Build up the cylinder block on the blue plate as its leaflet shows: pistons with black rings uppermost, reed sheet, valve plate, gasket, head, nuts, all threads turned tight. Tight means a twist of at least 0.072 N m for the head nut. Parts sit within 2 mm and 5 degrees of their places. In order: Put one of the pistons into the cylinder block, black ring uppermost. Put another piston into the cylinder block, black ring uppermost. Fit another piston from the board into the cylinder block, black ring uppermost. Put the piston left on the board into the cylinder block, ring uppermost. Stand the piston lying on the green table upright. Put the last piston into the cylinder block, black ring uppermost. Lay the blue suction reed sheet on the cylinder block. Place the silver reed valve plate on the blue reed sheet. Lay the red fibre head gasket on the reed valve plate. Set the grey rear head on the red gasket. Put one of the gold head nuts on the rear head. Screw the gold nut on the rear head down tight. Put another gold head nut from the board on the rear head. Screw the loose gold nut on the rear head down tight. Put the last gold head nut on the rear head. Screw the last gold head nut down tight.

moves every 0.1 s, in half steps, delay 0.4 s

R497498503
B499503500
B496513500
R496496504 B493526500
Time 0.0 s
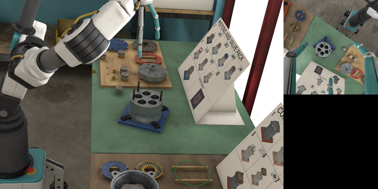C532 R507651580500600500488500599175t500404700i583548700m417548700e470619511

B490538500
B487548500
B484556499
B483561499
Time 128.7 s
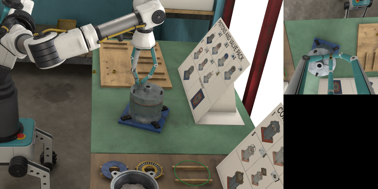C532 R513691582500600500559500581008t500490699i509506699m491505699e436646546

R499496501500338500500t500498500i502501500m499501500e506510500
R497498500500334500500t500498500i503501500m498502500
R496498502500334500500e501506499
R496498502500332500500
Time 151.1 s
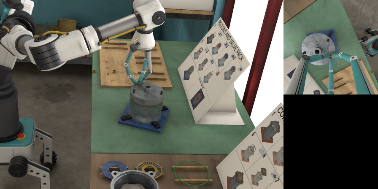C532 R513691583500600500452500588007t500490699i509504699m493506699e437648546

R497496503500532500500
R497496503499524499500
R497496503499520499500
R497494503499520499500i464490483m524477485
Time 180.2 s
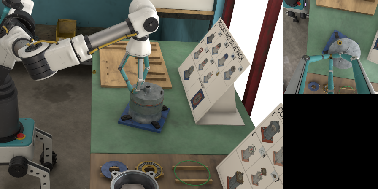C532 R509691568499600500592501460008t500490699i510505699m491505699e431653541

R497496503499664499500
R499496501499664499500
R499496501500664500500m512491495e501498501
R497496500500664500500
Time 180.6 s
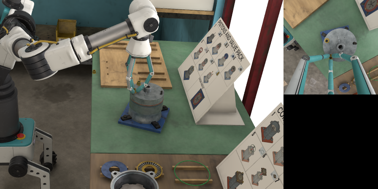C532 R509691568499600501532501405008t500490699i509505699m491505699e431653541

R497496500500664500500
R497496500500664500500e497496500
R497496503500664500500
R497496503499664499500
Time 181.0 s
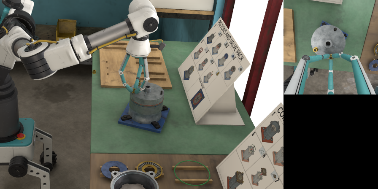C532 R509691568500600501439500421008t500490699i509505699m490505699e431653541

R497496503499664499500
R499496501500664500500e501498501
R499496501500664500500
R499496501500664500500
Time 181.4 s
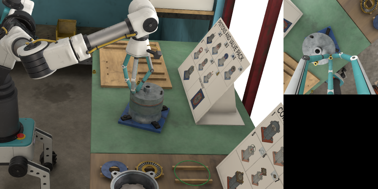C532 R509691568500600501401500486008t500490699i509506699m490505699e430652541

R497498503500664500500e503494503
R497498503500664500500
R497496503500664500500
R497496503500664500500e504492504
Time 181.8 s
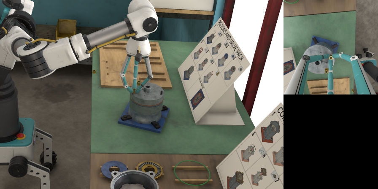C532 R509691568501600500434500575008t500490699i509506699m491505699e430652541

R499496501500664500500
R497496503500658500500
R497496503500628500500
R497496503500584500500t500507498i491494496m509494496
